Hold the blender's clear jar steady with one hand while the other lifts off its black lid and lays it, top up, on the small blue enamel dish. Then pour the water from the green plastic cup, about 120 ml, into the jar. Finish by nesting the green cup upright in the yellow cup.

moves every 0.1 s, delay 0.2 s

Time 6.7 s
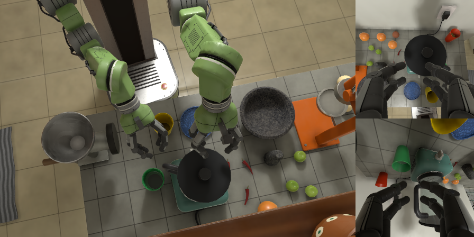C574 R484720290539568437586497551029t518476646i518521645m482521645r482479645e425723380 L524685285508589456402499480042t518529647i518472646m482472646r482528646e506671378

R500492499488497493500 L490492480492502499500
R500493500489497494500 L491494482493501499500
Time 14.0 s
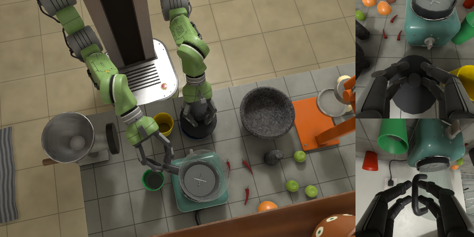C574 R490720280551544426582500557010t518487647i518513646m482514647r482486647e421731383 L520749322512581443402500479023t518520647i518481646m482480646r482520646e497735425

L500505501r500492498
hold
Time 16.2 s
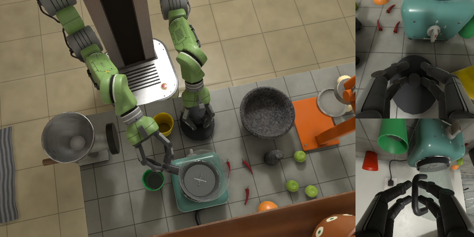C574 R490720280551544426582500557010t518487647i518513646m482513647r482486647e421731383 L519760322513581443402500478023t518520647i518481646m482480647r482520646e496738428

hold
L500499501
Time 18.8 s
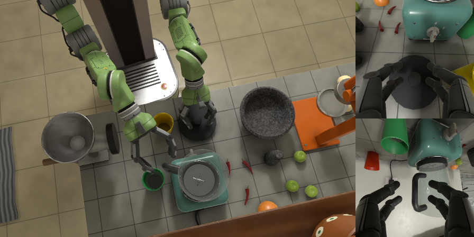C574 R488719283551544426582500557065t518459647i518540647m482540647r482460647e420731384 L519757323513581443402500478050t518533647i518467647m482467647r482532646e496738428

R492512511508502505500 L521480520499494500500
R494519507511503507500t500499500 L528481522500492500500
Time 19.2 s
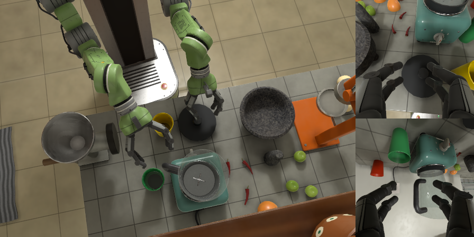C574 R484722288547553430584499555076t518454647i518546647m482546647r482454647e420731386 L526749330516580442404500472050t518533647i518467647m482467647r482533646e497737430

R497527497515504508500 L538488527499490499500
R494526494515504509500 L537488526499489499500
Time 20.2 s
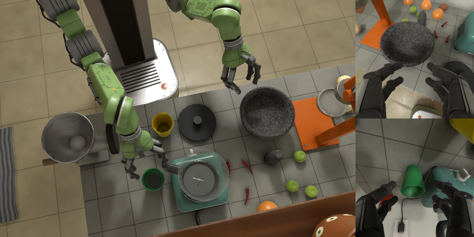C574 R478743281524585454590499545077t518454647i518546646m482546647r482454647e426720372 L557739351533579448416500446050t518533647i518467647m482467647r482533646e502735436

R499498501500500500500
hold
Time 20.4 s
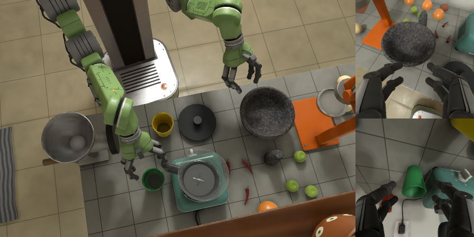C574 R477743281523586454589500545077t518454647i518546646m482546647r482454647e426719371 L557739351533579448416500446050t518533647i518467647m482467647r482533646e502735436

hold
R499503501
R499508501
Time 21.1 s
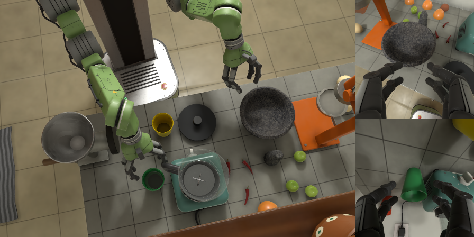C574 R477748281523586455589499545077t518454647i518546646m482546647r482454647e426720371 L557739351533579448416500446050t518533647i518467647m482467647r482533646e502735435

R500518494500495500500
R501514492500493500500
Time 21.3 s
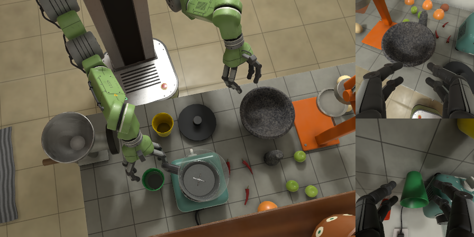C574 R477752280523587456589500546077t518454647i518546646m482546647r482454647e426721371 L557739351533579448416500446050t518533647i518467647m482467647r482533646e502735435

R501510491500491500500
R501506490499490500500t500502500i500497500m500497500r500502500
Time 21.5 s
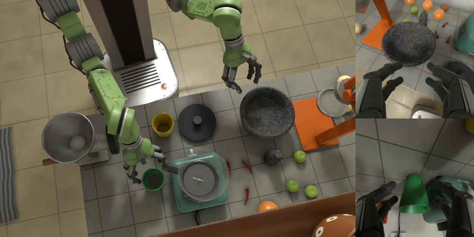C574 R478756279524587458587500549077t518454647i518546646m482546647r482454647e425721371 L557739351533579448416500446050t518533647i518467647m482467647r482533646e502735435

R500504492499492500500t500505500i500495500m500495500r500505500
R500502496500494499500i500495500m500495500
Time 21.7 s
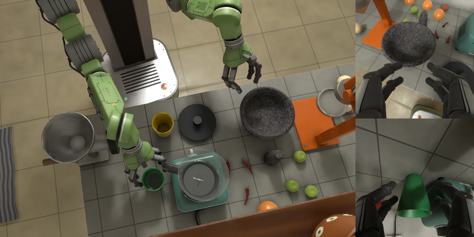C574 R478758276527587459583500555077t518454647i518546646m482546647r482454647e425721369 L557739351533579448416500446050t518533647i518467647m482467647r482533646e502735435

R500500498500497499500t500504500i500495500m500495500r500505500
Rt500504500i500495500m500495500r500505500
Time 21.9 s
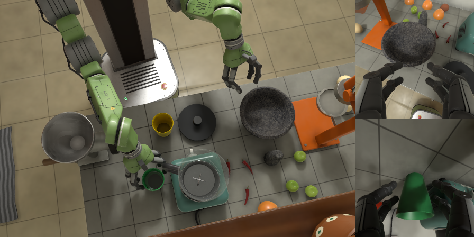C574 R478759275529587460581500559073t518456647i518544646m482544647r482455647e425720367 L557739351533579448416500446050t518533647i518467647m482467647r482533646e502735435

Ri500494500m500494500r500505500
Rt500508499i500488499m500487499r500512499
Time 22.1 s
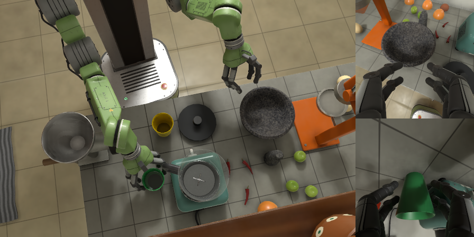C574 R479759274531587461579499561066t518459647i518541646m482541647r482459647e425720366 L557739351533579448416500446050t518533647i518467647m482467647r482533646e502735435

Rt500512498i500482497m500480497r500520497
Rt500499500i500502500m500498500r500502500
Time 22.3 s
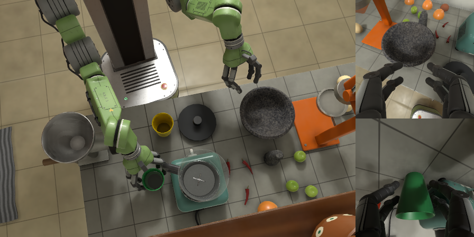C574 R479759274531587461579499561060t518461647i518537646m482540647r482460647e425720366 L557739351533579448416500446050t518533647i518467647m482467647r482533646e502735435

Ri500508501r500502500
Rt500493501
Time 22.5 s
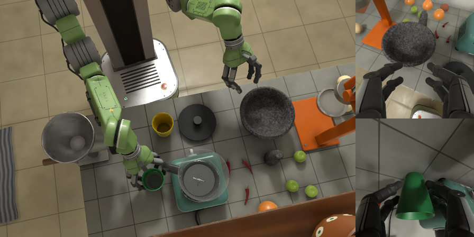C574 R479759274531587461579499561047t518467646i518530646m482539647r482461647e425720366 L557739351533579448416500446050t518533647i518467647m482467647r482533646e502735435

Rt500498500r500504499
Ri500502500m500497499
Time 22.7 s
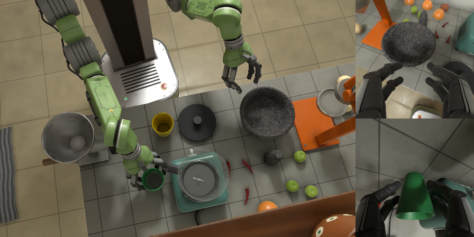C574 R479759274531587461579499561053t518464647i518533646m482540647r482460647e425720366 L557739351533579448416500446050t518533647i518467647m482467647r482533646e502735435

Rm500496499
R499497502r500505499
R500494503500501500500m500495500
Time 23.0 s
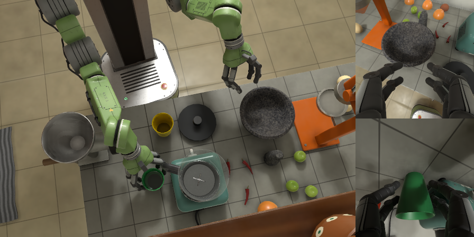C574 R479759274531587461579499561059t518462647i518537646m482540647r482460647e425720366 L557739351533579448416500446050t518533647i518467647m482467647r482533646e502735435

R500490504
R499486506500502500500m500494500r500506500
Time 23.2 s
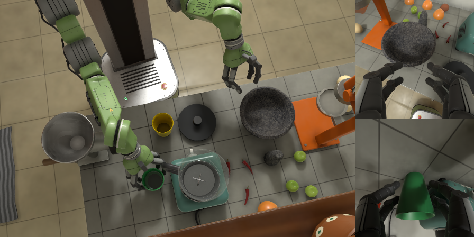C574 R479759274530587461579499561059t518462647i518538646m482540646r482460646e425720366 L557739351533579448416500446050t518533647i518467647m482467647r482533646e502735435

R498481508500503500500
R498477512500503500500
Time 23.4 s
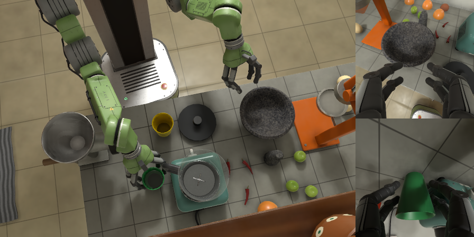C574 R479758275530587461580499560059t518462647i518538646m482540647r482460646e425720367 L557739351533579448416500446050t518533647i518467647m482467647r482533646e502735435

R499473516499503501500m500493499r500507500
R500472521
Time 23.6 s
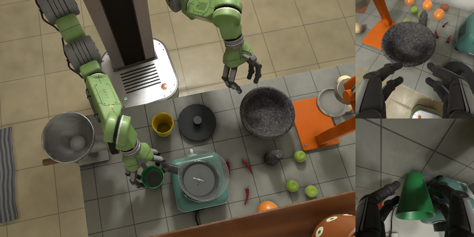C574 R479754276529587461581499559059t518462647i518538646m482540647r482460647e425719367 L557739351533579448416500446050t518533647i518467647m482467647r482533646e502735435

R501471526499500502500m500492499
R501471529499499502500r500508499
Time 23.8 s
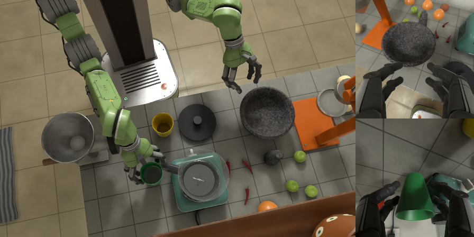C574 R478749279528587459582500557059t518462647i518538646m482540647r482460647e425719369 L557739351533579448416500446050t518533647i518467647m482467647r482533646e502735435

R501471531499497503500
R501469531498495505500m500492499
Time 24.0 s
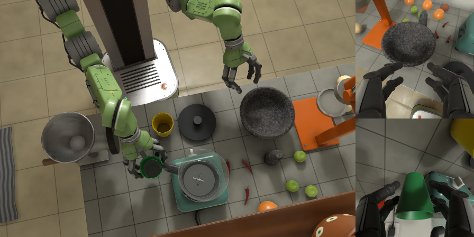C574 R478744284527587459583501556059t518462647i518538646m482540647r482460647e426719372 L557739351533579448416500446050t518533647i518467647m482467647r482533646e502735435

R500466527497493506500m500491499r500509499
R498465522497492507500
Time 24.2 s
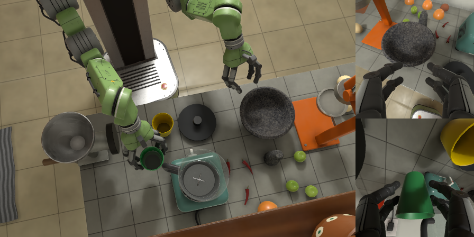C574 R479738290526587458582503558059t518462647i518538646m482540647r482460647e426719374 L557739351533579448416500446050t518533647i518467647m482467647r482533646e502735435

R495463513497491507500
R492462504497490508500m500490499
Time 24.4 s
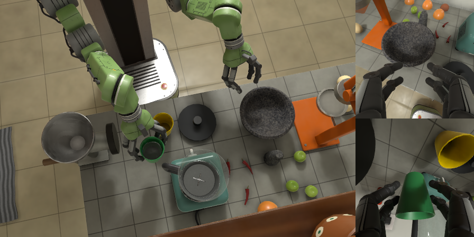C574 R479732296525587457579508561059t518462647i518538646m482540647r482461647e426718377 L557739351533579448416500446050t518533647i518467647m482467647r482533646e502735435

R490462493497490508500r500510499
R489464484497490508500
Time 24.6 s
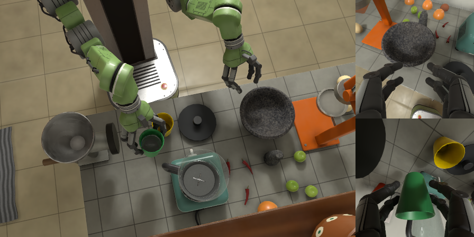C574 R478724299523587457574513565059t518462647i518538646m482540647r482461647e427714377 L557739351533579448416500446050t518533647i518467647m482467647r482533646e502735435

R490467476497490508500m500489499
R492469470496490508500r500510498
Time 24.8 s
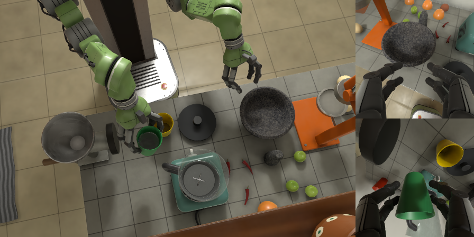C574 R477718298522587456570517569059t518462647i518538646m482540647r482461647e428709375 L557739351533579448416500446050t518533647i518467647m482467647r482533646e502735435

R495472466496491507500
R498475465496491506500r500511498
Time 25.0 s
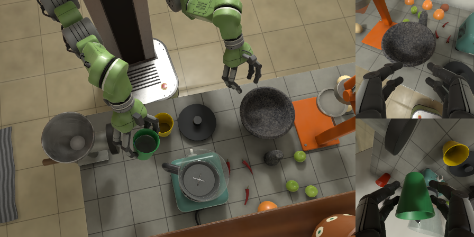C574 R474710293519588456562524575059t518462647i518538646m482540647r482461647e429703371 L557739351533579448416500446050t518533647i518467647m482467647r482533646e502735435

R503478464496491506500m500488499
R509480464496492506500
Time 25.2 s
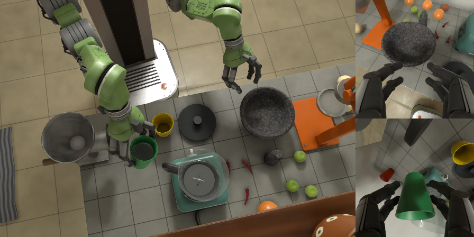C574 R473705286517588455556529578059t518462647i518538646m482540647r482461646e430696366 L557739351533579448416500446050t518533647i518467647m482467647r482533646e502735435

R516482465496492506500m500487499
R521484468495492506500
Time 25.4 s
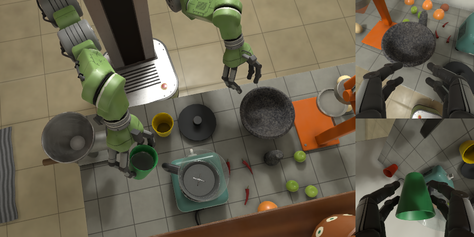C574 R474701280517588455551532580059t518462647i518538646m482540647r482461646e432690361 L557739351533579448416500446050t518533647i518467647m482467647r482533646e502735435

R525488473495492506500m500487498r500511499
R526490478496493505500
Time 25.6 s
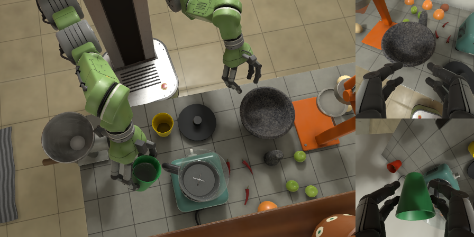C574 R477697270515588454543536583059t518462647i518538646m482540647r482461646e434682356 L557739351533579448416500446050t518533647i518467647m482467647r482533646e502735436

R523492484497494503500m500486498r500512499
R520494489497495502500
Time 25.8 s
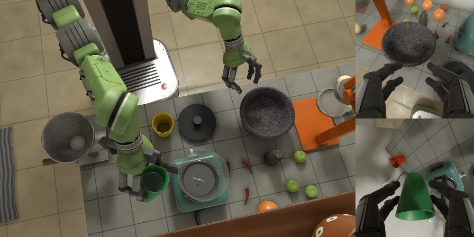C574 R482694264513587452536540584059t518462647i518538646m482540647r482461646e438675353 L557739351533579448416500446050t518533647i518467647m482467647r482533646e502735436

R515497494498497501500m500486498
R510498498
